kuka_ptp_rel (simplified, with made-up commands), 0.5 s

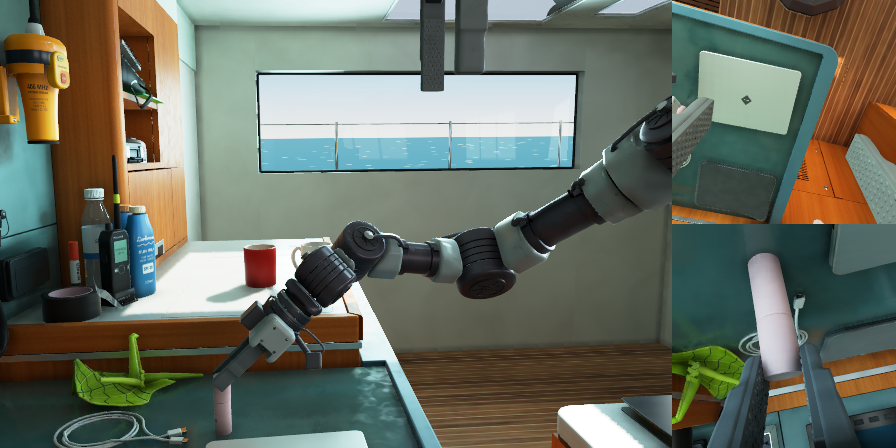R joints 39 40 -27 81 -44 -40 69, 703 -329 916, 73 6 -68, -8 100 0, 24. L joints 161 -10 -137 81 -26 76 -162, 439 -51 1325, 0 0 -100, 0 100 0, 104. Torso joints 767. Camera 579 430 1248, -8 -99 -13, -100 8 -1

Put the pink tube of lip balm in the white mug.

R: PTP_REL {A1 1.99, A2 0.75, A3 2.05, A4 3.35, A5 -6.41, A6 -2.67, A7 4.72}
R: GRIP(0.5)
L: PTP_REL {A1 0.42, A2 0.31, A3 0.29, A4 0.55, A5 -0.08, A6 -0.16, A7 0.14}
